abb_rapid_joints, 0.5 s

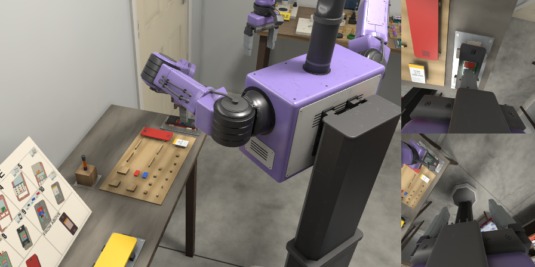R joints 144 42 60 116 97 102 -150, 401 -138 357, 0 0 -100, 0 -100 0, 94. L joints 94 9 54 67 90 70 -110, 568 56 38, 0 -1 -100, 63 -78 1, 0. Torso joints 836. Base. Camera -523 771 962, 64 -47 -61, -57 -82 3
T_ROB_R: MoveAbsJ [143.9,41.9,60.4,115.6,97.0,101.6,-150.3], vmax, fine, tool0;
T_ROB_R: g_MoveTo 94.0;
T_ROB_L: MoveAbsJ [94.2,9.4,54.4,67.0,90.4,70.3,-109.8], vmax, fine, tool0;
T_ROB_L: g_MoveTo 0.0;
Set_torso [835.7];
Set_base [0.0,0.0,0.0];

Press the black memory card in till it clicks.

T_ROB_R: MoveAbsJ [143.6,41.6,60.2,115.0,97.0,101.6,-150.7], vmax, fine, tool0;
T_ROB_L: MoveAbsJ [92.0,8.4,54.2,64.3,90.3,69.7,-110.6], vmax, fine, tool0;
T_ROB_L: g_MoveTo 0.3;
Set_base [-0.1,0.0,0.0];
